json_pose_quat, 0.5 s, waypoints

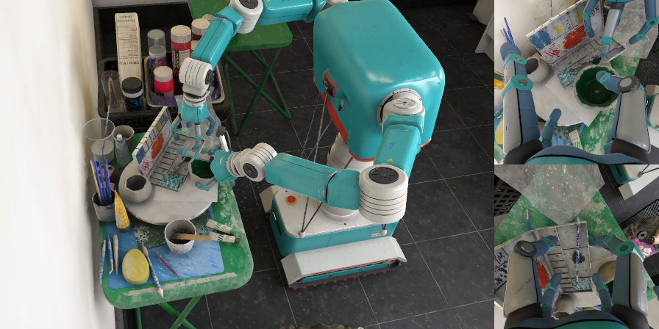R 571 38 106, 6 3 -100, -9 100 3, 77, tips 0 -45 123, 45 0 123, 0 45 123, -45 0 123. L 566 203 141, 48 -58 -65, -49 -80 35, 78, tips 0 46 123, 92 0 112, 0 -46 123, -93 0 112. Camera 725 1055 1123, -20 -64 -74, -97 24 7
{"right": {"position": [0.571, 0.038, 0.106], "rotation": [0.028, -0.043, 0.999, 0.014], "gripper": 0.077, "thumb": [0.000, -0.045, 0.123], "index": [0.045, 0.000, 0.123], "middle": [0.000, 0.045, 0.123], "ring": [-0.045, 0.000, 0.123]}, "left": {"position": [0.566, 0.203, 0.141], "rotation": [0.263, 0.891, -0.180, 0.324], "gripper": 0.078, "thumb": [0.000, 0.046, 0.123], "index": [0.092, 0.000, 0.112], "middle": [0.000, -0.046, 0.123], "ring": [-0.093, 0.000, 0.112]}}

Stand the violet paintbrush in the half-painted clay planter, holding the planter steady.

{"right": {"position": [0.572, 0.041, 0.100], "gripper": 0.045, "thumb": [0.000, -0.026, 0.123], "index": [0.028, 0.000, 0.123], "middle": [0.000, 0.028, 0.123], "ring": [-0.028, 0.000, 0.123]}, "left": {"position": [0.567, 0.203, 0.133], "gripper": 0.067, "thumb": [0.000, 0.039, 0.123], "index": [0.095, 0.000, 0.109], "middle": [0.000, -0.037, 0.123], "ring": [-0.095, 0.000, 0.110]}}
